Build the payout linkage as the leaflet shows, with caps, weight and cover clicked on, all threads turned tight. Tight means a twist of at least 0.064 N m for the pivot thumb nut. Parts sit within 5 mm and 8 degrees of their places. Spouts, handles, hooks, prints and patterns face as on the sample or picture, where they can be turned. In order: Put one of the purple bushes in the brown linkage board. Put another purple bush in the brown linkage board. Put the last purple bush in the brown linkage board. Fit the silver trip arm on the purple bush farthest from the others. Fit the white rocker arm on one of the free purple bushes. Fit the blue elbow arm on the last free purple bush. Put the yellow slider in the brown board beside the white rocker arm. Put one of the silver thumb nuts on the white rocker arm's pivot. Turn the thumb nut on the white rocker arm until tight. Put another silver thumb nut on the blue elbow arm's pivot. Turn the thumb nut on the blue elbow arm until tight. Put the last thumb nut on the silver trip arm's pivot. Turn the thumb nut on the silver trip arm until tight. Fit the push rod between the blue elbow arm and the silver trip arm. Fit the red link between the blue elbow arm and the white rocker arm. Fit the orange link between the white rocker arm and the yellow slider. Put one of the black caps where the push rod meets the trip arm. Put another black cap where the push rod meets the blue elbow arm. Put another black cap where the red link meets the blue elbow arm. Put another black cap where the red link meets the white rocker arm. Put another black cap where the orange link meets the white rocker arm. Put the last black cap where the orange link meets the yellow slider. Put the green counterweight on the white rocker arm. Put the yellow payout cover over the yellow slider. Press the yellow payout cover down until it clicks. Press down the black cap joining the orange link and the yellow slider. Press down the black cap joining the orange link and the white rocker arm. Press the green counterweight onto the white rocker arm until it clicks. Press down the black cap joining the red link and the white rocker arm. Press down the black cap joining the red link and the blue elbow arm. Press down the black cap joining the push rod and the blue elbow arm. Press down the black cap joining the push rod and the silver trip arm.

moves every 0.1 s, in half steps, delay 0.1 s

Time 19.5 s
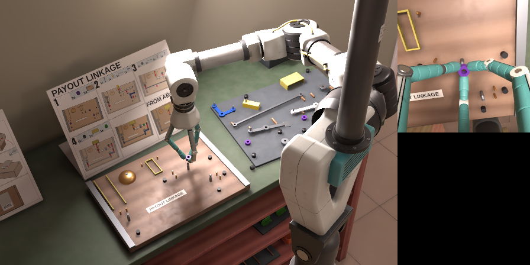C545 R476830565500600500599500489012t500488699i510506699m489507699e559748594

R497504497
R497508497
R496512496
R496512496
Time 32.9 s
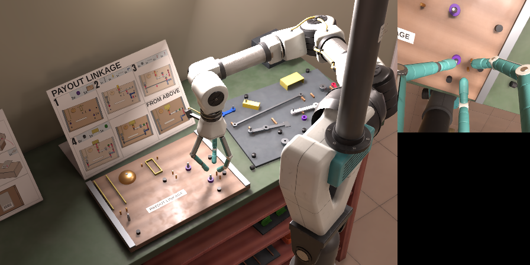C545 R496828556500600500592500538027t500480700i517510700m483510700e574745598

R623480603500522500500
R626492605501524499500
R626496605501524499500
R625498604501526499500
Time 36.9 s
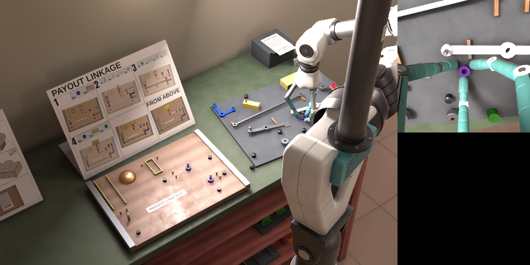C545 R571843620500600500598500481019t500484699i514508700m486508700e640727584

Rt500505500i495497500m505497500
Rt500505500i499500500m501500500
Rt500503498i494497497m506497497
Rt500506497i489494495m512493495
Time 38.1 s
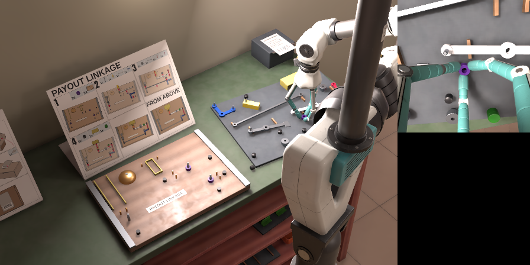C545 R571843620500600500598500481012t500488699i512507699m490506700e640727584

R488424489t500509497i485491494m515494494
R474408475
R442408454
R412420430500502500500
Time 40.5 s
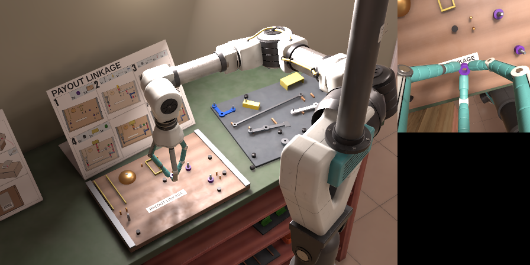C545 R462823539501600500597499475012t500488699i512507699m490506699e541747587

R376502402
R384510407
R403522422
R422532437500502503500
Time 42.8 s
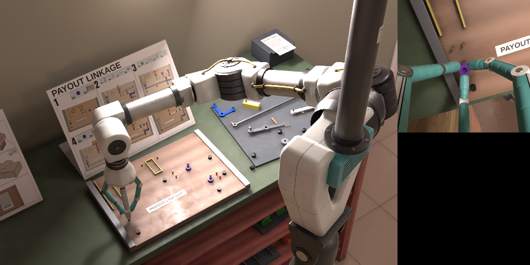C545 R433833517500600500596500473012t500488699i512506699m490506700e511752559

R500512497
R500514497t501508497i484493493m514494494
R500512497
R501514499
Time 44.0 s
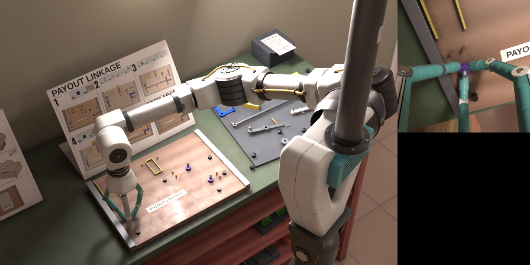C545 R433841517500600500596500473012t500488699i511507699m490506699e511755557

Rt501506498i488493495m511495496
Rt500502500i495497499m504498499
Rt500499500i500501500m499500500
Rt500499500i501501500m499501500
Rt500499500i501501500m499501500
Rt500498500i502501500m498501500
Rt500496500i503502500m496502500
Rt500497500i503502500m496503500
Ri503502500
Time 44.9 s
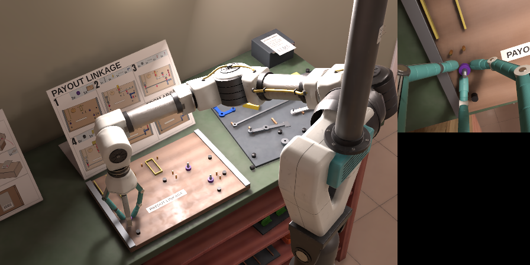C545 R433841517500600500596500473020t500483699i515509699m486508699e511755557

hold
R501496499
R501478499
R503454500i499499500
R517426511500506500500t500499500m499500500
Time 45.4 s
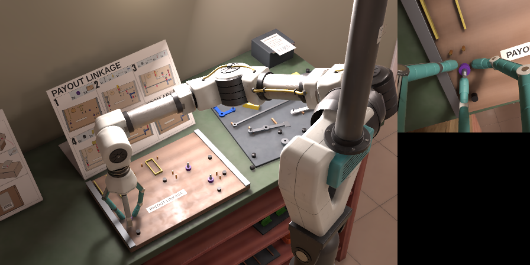C545 R433840517500600500596500473024t500483699i517510699m484510699e511755558

R538410527500510500500t500496500i501500500m497501500
R571418559500516500500t500496500i503502500
R600436583500520500500t500497500m498501500
R620464603500524497500
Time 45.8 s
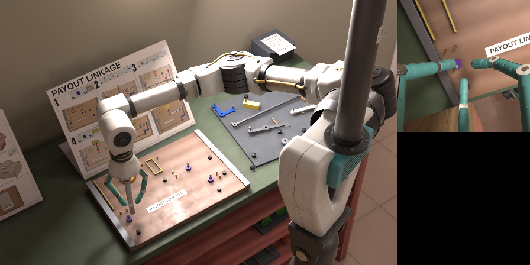C545 R438828521499600500595501468029t500479699i518510699m482510699e515749566

R628482610500526497500
R632494611500528497500
R633498609500530497500
R633498609500532497500
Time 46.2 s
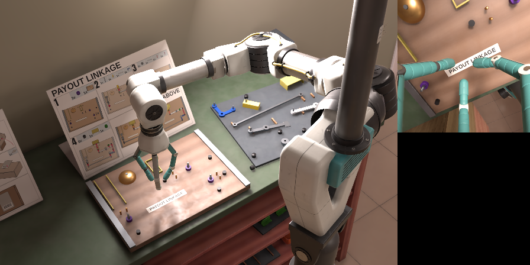C545 R458823539499600500589501455031t500478699i519511699m481511699e535748583

R632498608500534497500
R630498610501534499500
R630498610500536500500
R630498610500536500500
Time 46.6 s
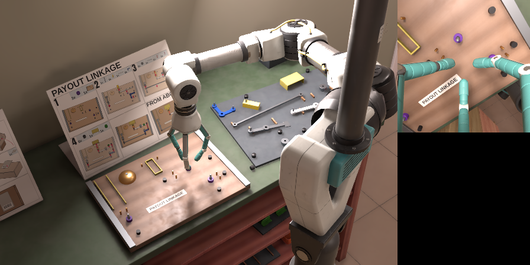C545 R480823557500600500579500439031t500478699i519511699m481511699e560747595

R630498610499536499500
R630498610500536497500
R630498610501534499500
R630500610501534499500e650460490
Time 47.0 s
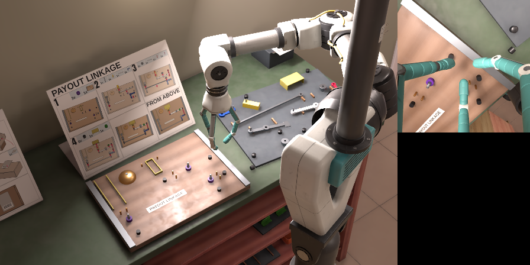C545 R499824573499600500567500426031t500478699i519511699m481511699e587744599

R630502610501532499500
R626510605501532499500
R619522599501530499500
R600536583500528500500
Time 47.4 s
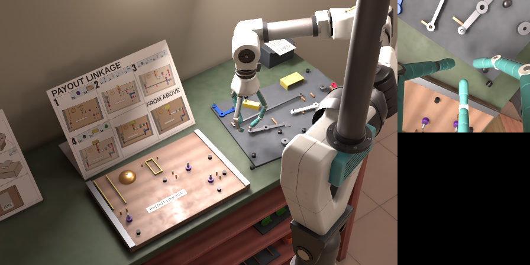C545 R523824594500600500550500413031t500478699i519511699m481511699e610737597

R577548564500524500500
R549552541500520500500
R527548520501516499500
R512532508501512499500
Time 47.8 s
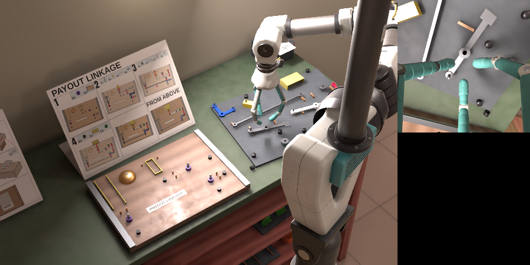C545 R536830606500600500538500407031t500478699i519511699m481511699e622735593

hold
hold
hold
hold
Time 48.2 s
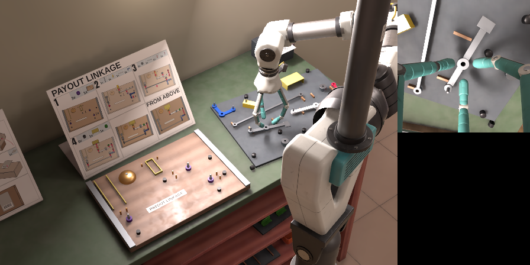C545 R539836608500600500532500405031t500478699i519511699m481511699e622736593

hold
hold
R498496496
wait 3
R500510497
R500522497
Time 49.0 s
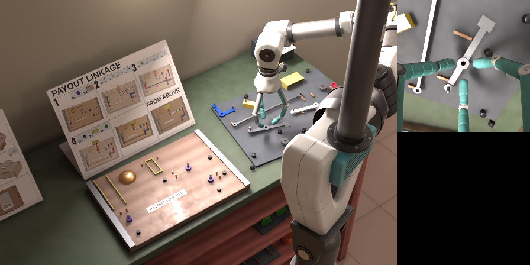C545 R539836608500600500532500405031t500478699i519511699m481511699e622736593

R500532497501500501500
R500532497
R500526497
R501520496
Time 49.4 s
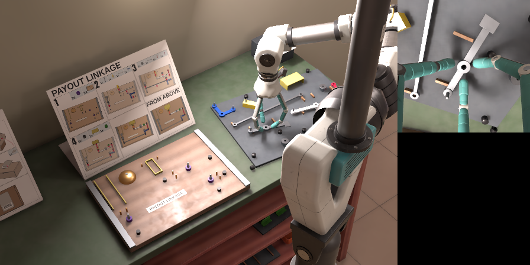C545 R538841608500600500532500405031t500478699i519511699m481511699e621738593

R500510497
hold
hold
Rt500502500i499499500m502499500
Rt500504500i497498500m504498500
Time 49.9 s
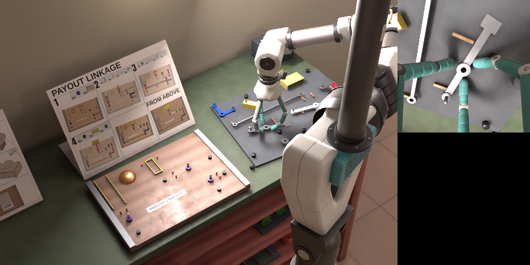C545 R539843608500600500532501405031t500478699i519511699m481511699e621739593

hold
Rt500504500i497498500m504498500
Rt500504500i497498500m504497500
Rt500499500i497498500m504497500
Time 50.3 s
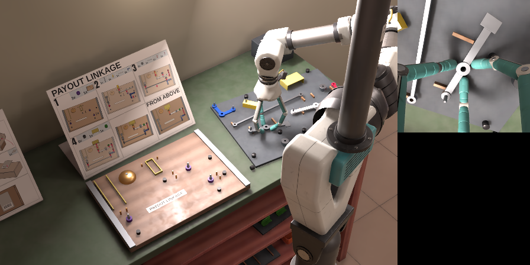C545 R539843608500600500532501405024t500482699i517510699m485509699e621739593

Ri496497500m499500500
Ri496497500
Ri500499500m501499500
Rt500506499i496497498m507495498
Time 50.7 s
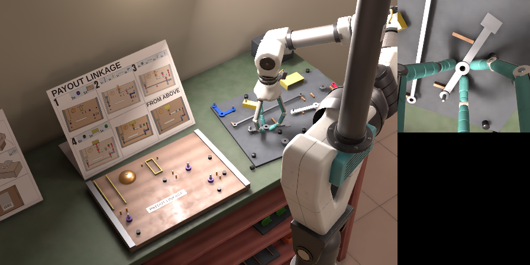C545 R539843608500600500532501405022t500480700i514508700m486508700e621739593

Ri495497498m508495498
Rt500506498i495496498
Ri495495498
Rm503497499
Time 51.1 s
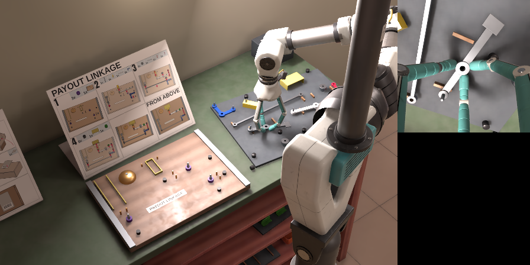C545 R539843608500600500532501405017t500482699i513508699m490506699e621739593

hold
hold
R500476497
R497454494500498500500
R487422485500490500500
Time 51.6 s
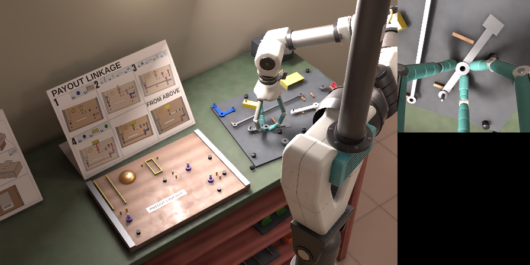C545 R539843608500600500532500405017t500482699i513508699m490506699e621739593

R472404471500480500500
R439406445500470500500t500506499i494493498m504496498e471488514
R409422419500462500500t500507498i493493497m505495497e437500523
R385450397499454499500m506495498
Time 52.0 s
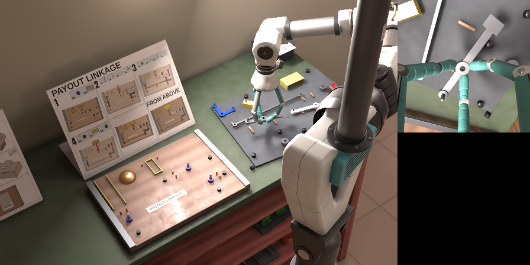C545 R535830605499600501540501408017t500482699i513508699m490506699e621736594

R374470389499448499500m505496498
R371486383499444499500i494493497
R371492383500440500500
R369496382500436500500
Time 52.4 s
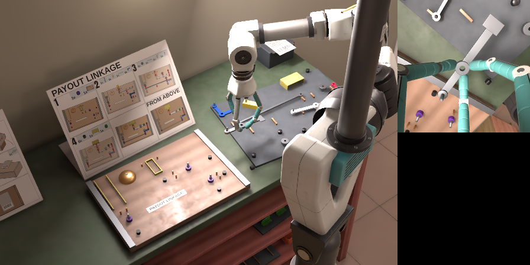C545 R515823588500600500564500423017t500482699i513508699m490506699e602740598

R369496382501434501500e351524497
R371498383500432503500e345518486
R371496383500430503500
R371496383499430501500
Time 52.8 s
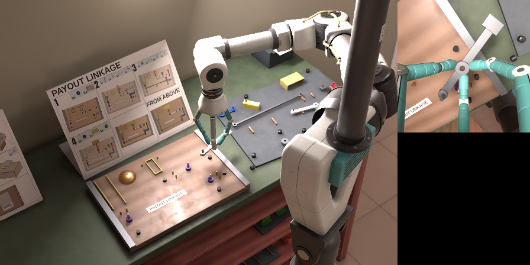C545 R493823569500600500587500451017t500482699i513508699m490506699e576744598

R371496383500428500500
R371498383500430500500
R371498383501430501500
R371498383500434503500
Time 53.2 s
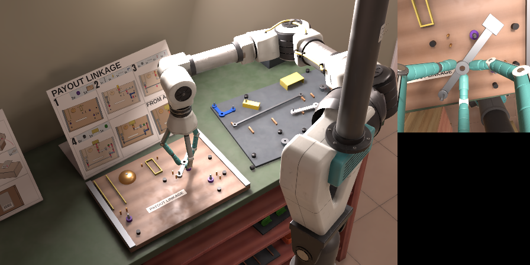C545 R472823550501600499599499490017t500482699i513507699m490506699e550746591

R371496383500436503500
R375502388500440503500i494492497m504496499
R384508393500442503500
R401522409500448503500
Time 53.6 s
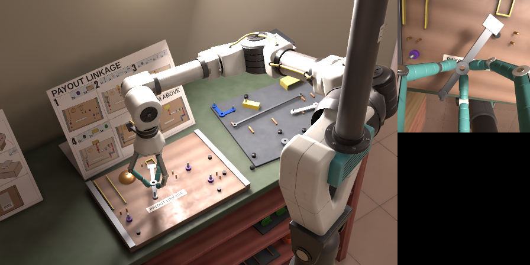C545 R453823534501600500597500523017t500482699i513507699m490506699e526746577

R422532426500454503500
R449540452500460503500
R471540473500466503500
R488528489
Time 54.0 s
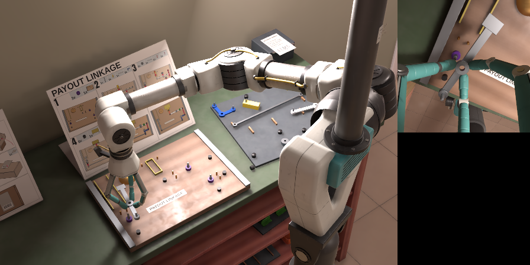C545 R436828518500600499585500553017t500481699i513507699m490506699e513747563

R497514494500488500500
R498502496500496500500
hold
hold
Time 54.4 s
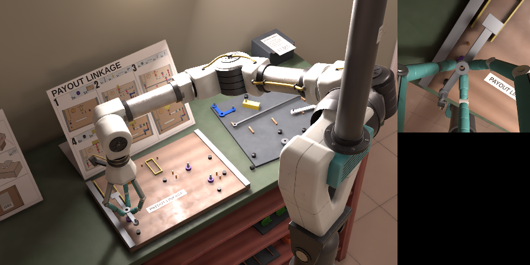C545 R434832517500600499579500561017t500481699i513507699m490506699e511749561

hold
R503500497504500501500m503496498
R504504493509502503500
R505508491510502504500
R504512493
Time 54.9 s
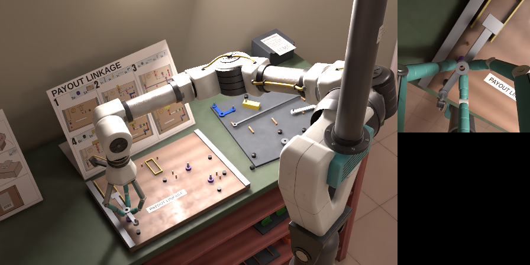C545 R434832517500600501579500561017t500481699i513507699m490505699e511749561

R503512497504500501500
R501514499
R500512497
R501514496
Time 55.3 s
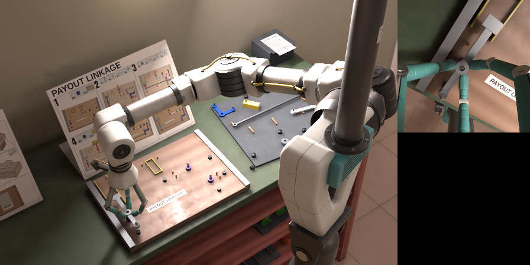C545 R434835517498600504580499560017t500481699i513507699m490505699e511749560

R500512497
R500512497
R500512497
R500512497
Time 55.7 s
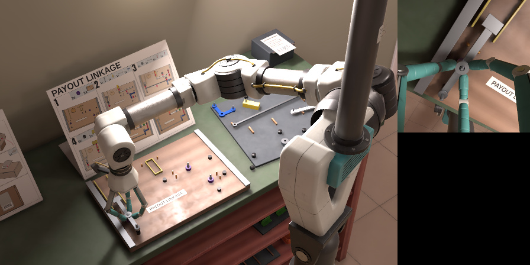C545 R434837517499600504580499560017t500481699i513507699m490505699e511750559

R501510499m502496499
hold
hold
hold
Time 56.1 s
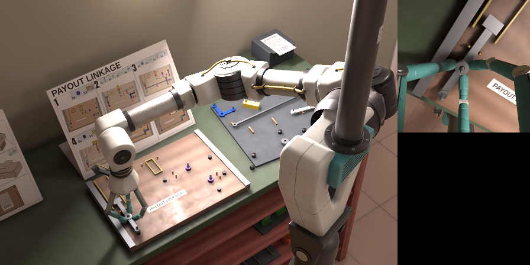C545 R434839517498600504580499560017t500481699i513507699m490505699e511751559

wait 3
R501500499
hold
hold
Rt500504499i497496498m501498499
R501500499t500501500i500499500m501500500
Rt500499500i501500500m499501500
Rt500499500i502501500m498501500
Rt500498500i502501500
Ri502501500m498501500
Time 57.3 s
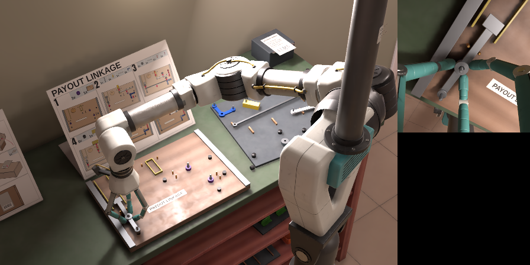C545 R435839517498600504580499560020t500479700i514508699m489506699e511752559

Rt500499500
Ri502501500m496502500
R501488496t500501500i502501500m495503500
R501468496t500502500
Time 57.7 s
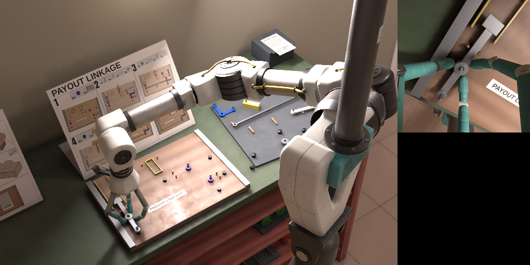C545 R435839517498600504580499560026t500478700i516509699m485508699e511752559

R509442503500504500500
R525420518500510500500
R553418540500516500500t500498500i502501501m499502501
R587434565500522500500t500498500
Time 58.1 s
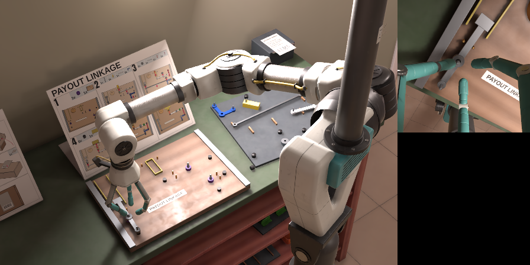C545 R437830519498600504582499558028t500479700i517510699m482510699e512748562

R611458586500528500500i502501500m499501500
R627478595499532499500
R632490600499536499500
R633496598499538499500
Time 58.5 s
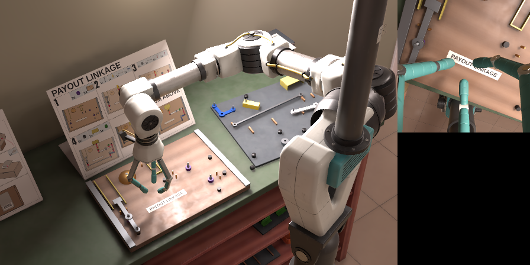C545 R454824533498600504590500544032t500478700i519511699m481511699e526744578

R632498600499540499500
R631498597499544499500
R632498600499546499500
R632498600500548500500
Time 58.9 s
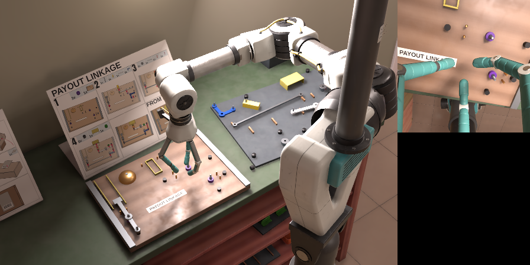C545 R476824550499600503597500522032t500478700i519511699m481511699e550744592

R632498600500548500500
R630498598500550500500
R630498598497552500500
R632498600499552499500
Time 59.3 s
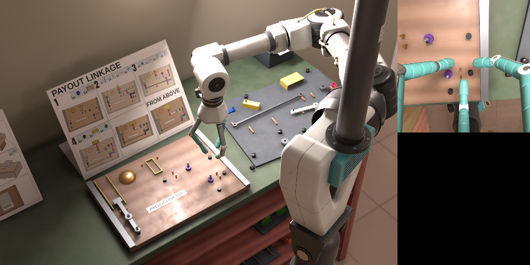C545 R498824566499600503600501494032t500478700i519511699m481511699e576742599

R632498600499554499500
R630496598500552500500
R630498598500554500500
R632498600500552500500
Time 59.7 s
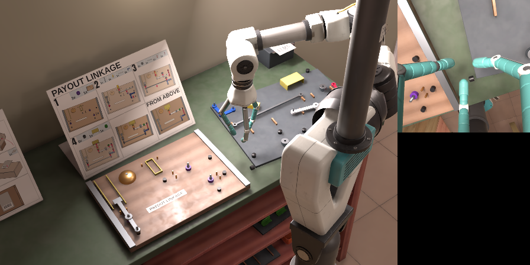C545 R520824583500600502594501465032t500478700i519511699m481511699e603738598

R632498600500552500500
R633498598499550499500
R632496600500550500500
R632496600500548500500
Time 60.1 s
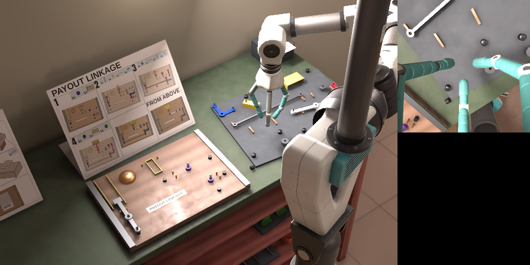C545 R541824600500600501579501439032t500478700i519511699m481511699e625732592

R630498601500546500500
R632502600500544500500
R627508595500542500500
R621516590500540500500
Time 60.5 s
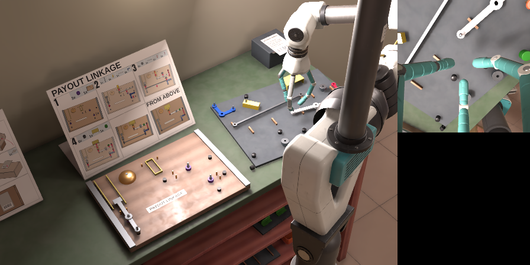C545 R560824615500600501563501422032t500478700i519511699m481511699e640725584

R605528578500536500500
R584542563500534500500
R559550545500530500500
R535548524501526499500
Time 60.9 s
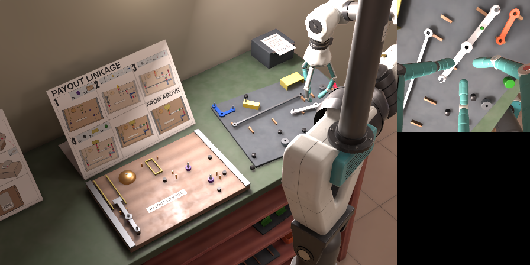C545 R580829630500600500542500409032t500478700i519511699m481511699e646722580

R517538511501520499500
hold
R501508499
hold
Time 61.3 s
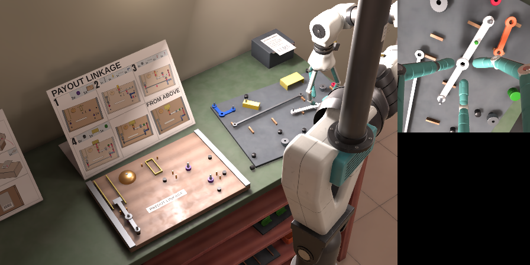C545 R583836633500600500532500405032t500478700i519511699m481511699e645723581

hold
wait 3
R498494496
hold
R498494496
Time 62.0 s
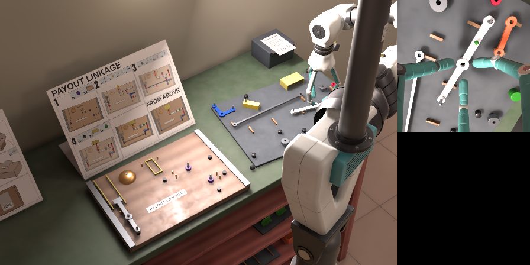C545 R583836633500600500532500405032t500478700i519511699m481511699e645723581

hold
hold
R500508497
R500518497
R501528496499498501500
